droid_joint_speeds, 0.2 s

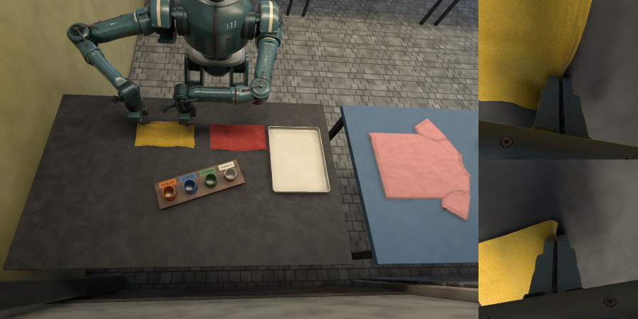R joints 75 73 -86 119 -99 83 -43, 377 -324 813, 1 -1 -100, -100 2 -1, 2. L joints 78 -6 -90 83 77 -90 -2, 376 -124 813, 1 -1 -100, -100 2 -1, 2. Torso joints 312. Base. Camera 995 28 1796, -41 8 -91, 1 100 8

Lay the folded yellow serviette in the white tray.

[0.15, -0.03, 0.12, -0.02, 0.17, 0.23, -0.05, 0.97, 0.12, 0.01, 0.15, -0.02, 0.13, -0.13, -0.03, 0.97, 0.000, 0.000, 0.000, 0.00]
